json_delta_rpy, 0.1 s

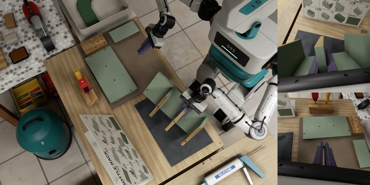R 418 -365 195, 52 -24 -82, -42 -91 0, 6. L 513 37 152, 53 -10 -84, 11 -98 19, 16. Base. Camera 937 314 1628, -22 -32 -92, -75 66 -5

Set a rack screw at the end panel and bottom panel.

{"right": {"grip": 0.00}, "left": {"grip": 0.00}}
